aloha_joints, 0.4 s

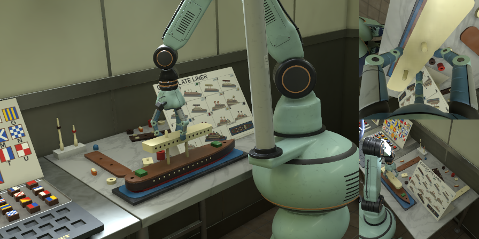R joints -42 16 126 -5 36 46, 266 253 973, -3 -1 -100, 100 1 -3, 69, tips 0 -45 148, 35 21 147, -36 21 147. Torso joints 304. Base. Camera -776 1048 1430, 75 -59 -30, -63 -77 -6
[-0.738, 0.271, 2.207, -0.090, 0.623, 0.797, 0.48, 0.000, -0.045, 0.148, 0.035, 0.021, 0.147, -0.036, 0.021, 0.147, 0.304, 0.000, 0.000, 0.000]

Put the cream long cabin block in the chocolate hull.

[-0.728, 0.386, 2.226, -0.110, 0.490, 0.812, 0.38, 0.000, -0.028, 0.145, 0.028, 0.009, 0.144, -0.029, 0.009, 0.144, 0.304, 0.000, 0.000, 0.000]
